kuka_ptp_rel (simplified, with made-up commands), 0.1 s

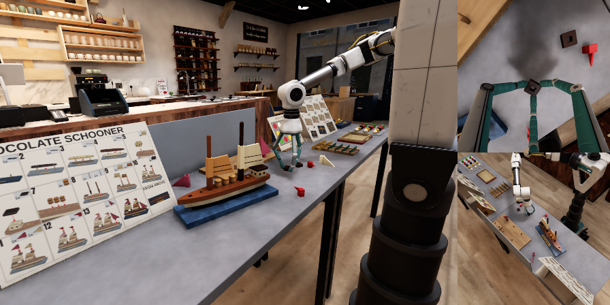R joints 93 62 -118 110 -99 65 33, 417 -265 40, 0 0 -100, -96 -29 0, 30, tips 0 -21 199, 19 11 199, -19 10 199. Torso joints 384. Base. Camera -13 535 386, 66 -69 -30, -73 -68 -3

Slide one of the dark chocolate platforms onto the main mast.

PTP_REL {A1 1.25, A2 -1.50, A3 1.22, A4 1.02, A5 1.20, A6 2.03, A7 -0.54}
GRIP(15.7)
